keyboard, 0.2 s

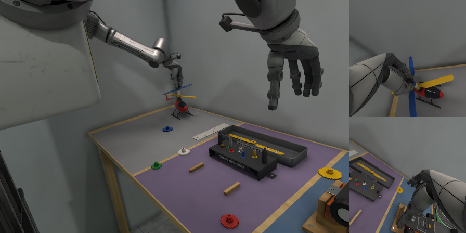R 227 151 464, 0 100 0, 83 0 56, 104, tips 9 -10 133, 25 112 135, 7 113 135, -11 113 131. L -12 250 1180, 0 100 0, -41 0 -91, 12, tips 16 -35 135, 26 -62 136, 7 -63 136, -11 -44 71. Base. Camera 424, -4 34 94, 99 12 0

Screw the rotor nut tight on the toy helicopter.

L> x12 thumb 1 -10 -5 index -1 5 -2 middle -1 4 -2 ring 0 0 -2
